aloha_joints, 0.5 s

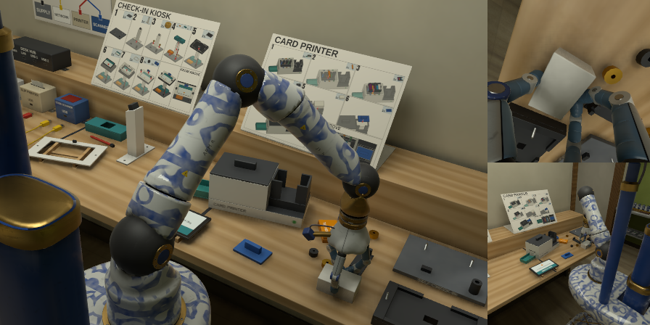R joints 8 37 -40 108 31 47 -66, 406 -281 33, 0 -1 -100, 100 4 0, 40, tips 0 -45 146, 6 18 139, -8 18 139. Torso joints 466. Base. Camera -497 -477 817, 77 40 -50, 49 -87 7
[0.138, 0.637, -0.699, 1.878, 0.539, 0.821, -1.154, 0.28, 0.000, -0.045, 0.146, 0.006, 0.018, 0.139, -0.008, 0.018, 0.139, 0.466, 0.000, 0.000, 0.000]

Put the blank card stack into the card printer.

[0.101, 0.582, -0.735, 1.857, 0.486, 0.887, -1.105, 0.17, 0.000, -0.003, 0.130, -0.010, -0.006, 0.123, 0.007, -0.005, 0.124, 0.467, 0.000, 0.000, 0.000]
